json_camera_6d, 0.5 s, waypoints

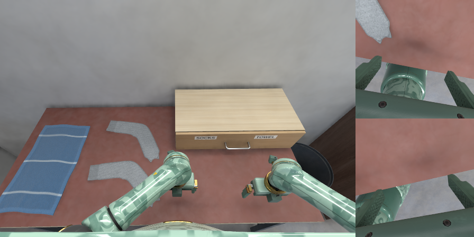R 311 288 664, 0 62 79, 100 0 0, 110. L -2 271 667, 0 62 79, 100 0 0, 110. Base. Head 0 52. Camera 875, 0 -62 -79
{"right": {"position": [0.311, 0.288, 0.664], "rotation": [0.000, -0.788, 0.616, 1.000, 0.000, 0.000], "gripper": 0.110}, "left": {"position": [-0.002, 0.271, 0.667], "rotation": [0.002, -0.787, 0.616, 1.000, 0.002, -0.001], "gripper": 0.110}, "base": [0.000, 0.000, 0.000], "head": [0.002, 0.907]}

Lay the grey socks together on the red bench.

{"right": {"position": [0.311, 0.287, 0.664], "rotation": [0.000, -0.788, 0.616, 1.000, -0.001, -0.001], "gripper": 0.110}, "left": {"position": [-0.003, 0.271, 0.667], "rotation": [0.002, -0.787, 0.617, 1.000, 0.002, -0.001], "gripper": 0.110}, "base": [-0.011, 0.113, -0.136], "head": [0.001, 0.907]}
